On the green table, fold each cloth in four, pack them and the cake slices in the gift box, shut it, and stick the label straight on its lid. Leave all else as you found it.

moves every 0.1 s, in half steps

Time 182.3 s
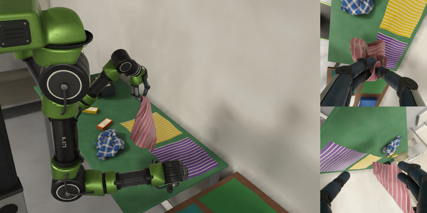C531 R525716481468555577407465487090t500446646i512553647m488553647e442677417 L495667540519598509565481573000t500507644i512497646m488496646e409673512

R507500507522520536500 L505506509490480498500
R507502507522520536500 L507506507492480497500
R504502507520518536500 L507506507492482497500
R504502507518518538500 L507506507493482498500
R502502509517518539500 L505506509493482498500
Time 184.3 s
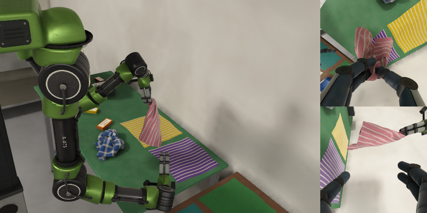C531 R524719490502486599495401486090t500446646i512553647m488553647e443677417 L503673547526597502512495599000t500507644i512497646m488496646e417670514

R484504512511516542500 L505506509497480497500
R482506513509516543500 L505506509499480496500
R481506512509516543500 L507506507497480494500
R481506512507516543500 L505506506497480494500
R478506512507514543500 L505506506499480496500
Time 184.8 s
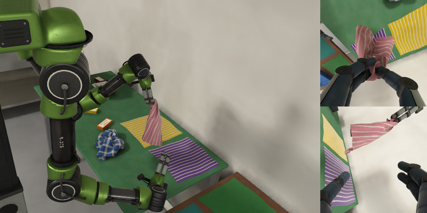C531 R521720492520482596524405478090t500446646i512553647m488553647e438677416 L505675549528596503497497600000t500507644i512497646m488496647e419669515

R478506512505514544500 L505506506499480496500
R475506512505514544500 L507506507499480496500
R474506510504514545500 L507506507500480494500
R473506512502514544500 L507506507500480494500
R473506512504514543500 L505506506500482494500
